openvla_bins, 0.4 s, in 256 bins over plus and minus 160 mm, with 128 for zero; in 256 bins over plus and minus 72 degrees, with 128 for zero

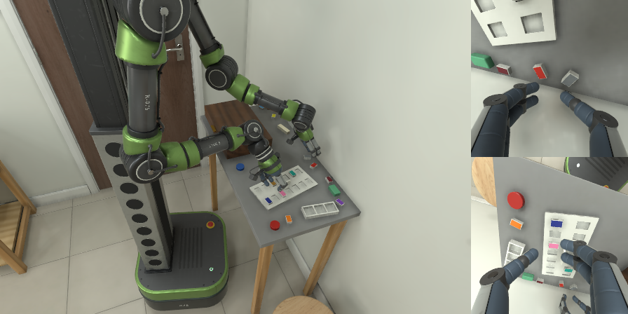R 141 100 1050, 22 66 72, -66 -44 61, 34, tips 0 -26 145, 12 25 146, -12 25 146. L 334 -23 1260, 45 72 54, -29 -45 84, 32, tips 0 25 145, 12 -24 147, -12 -24 147. Base. Camera 1700, 2 -73 -68

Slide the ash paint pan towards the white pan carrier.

128 128 128 128 128 128 69 128 128 128 128 128 128 128 128 128 127 128 128 128 128 128 66 128 128 128 128 128 128 128 128 128 128 128 128
